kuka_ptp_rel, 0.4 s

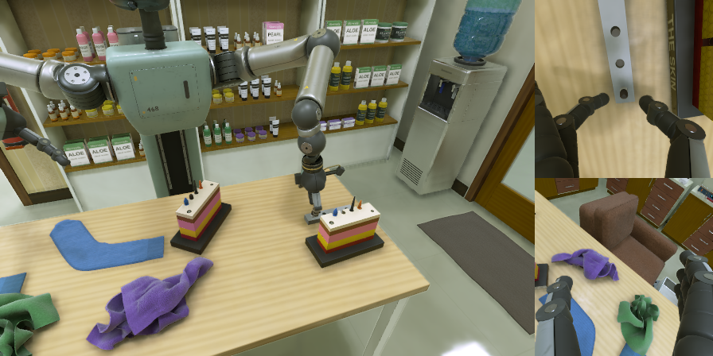R joints 54 117 -30 141 -36 5 -172, 478 -337 1163, 82 29 -50, 50 -79 36, 126, tips 0 -75 145, 23 74 147, 0 74 147, -23 74 147. L joints 118 43 -133 102 -68 9 -55, 542 330 864, 4 12 -99, 94 -33 0, 37, tips 0 28 145, 23 -101 131, 0 -26 147, -23 -101 131. Torso joints 660. Base. Camera 1118 -110 1481, -73 35 -58, 43 91 1

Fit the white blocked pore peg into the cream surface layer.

R: PTP_REL {A1 -0.04, A2 -0.03, A3 0.05, A4 -0.01, A5 -0.02, A6 -0.02, A7 0.01}
L: PTP_REL {A1 -2.96, A2 0.76, A3 2.12, A4 -0.60, A5 -0.59, A6 -2.03, A7 -1.02}
L: GRIP(28.1)
L: SET_thumb({thumb_x 0.0, thumb_y -4.2, thumb_z 0.1})
L: SET_middle({middle_x 0.0, middle_y 4.6, middle_z 0.0})
L: SET_ring({ring_x 0.0, ring_y 1.0, ring_z 1.0})
